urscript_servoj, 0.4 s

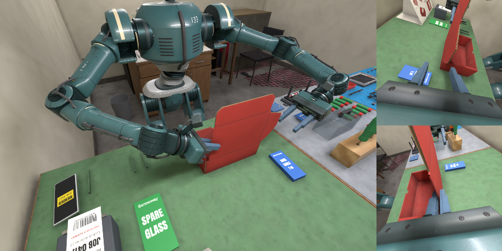R joints 61 42 -71 87 123 -54 -68, 501 -56 944, -1 87 -50, 100 1 0, 6. L joints 64 54 -70 71 135 -73 -85, 526 234 947, 2 -85 -52, -100 -4 3, 52. Torso joints 399. Base. Camera 797 -278 1330, -70 32 -64, 42 91 -1
servoj([1.0722, 0.7302, -1.2329, 1.5155, 2.1483, -0.9492, -1.1933]) # right
rq_move(242) # right
servoj([1.1115, 0.9467, -1.2152, 1.2423, 2.3569, -1.2738, -1.4783]) # left
rq_move(135) # left
set_torso([0.399])
set_base([0.000, 0.000, 0.0000])

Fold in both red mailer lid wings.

servoj([1.0732, 0.7295, -1.2342, 1.5151, 2.1465, -0.9479, -1.1908]) # right
rq_move(247) # right
servoj([1.0552, 0.9365, -1.1865, 1.3493, 2.3461, -1.1960, -1.4721]) # left
set_base([0.000, 0.000, 0.0003])
